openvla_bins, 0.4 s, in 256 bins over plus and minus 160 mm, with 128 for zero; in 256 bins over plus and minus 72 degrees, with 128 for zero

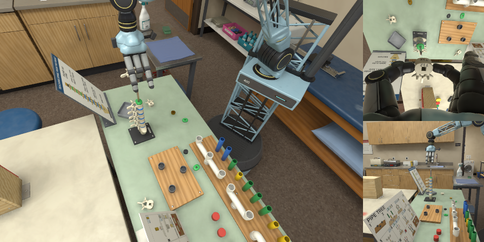R -192 -201 765, -5 67 74, 46 68 -58, 37, tips 0 -31 158, 30 105 172, 0 30 160, -30 94 177. Base. Camera 934, 8 -62 -78

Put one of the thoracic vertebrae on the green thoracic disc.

125 140 147 128 126 126 37 128 128 128 128 128 128 128 128 128 128 128 128 128 128 128
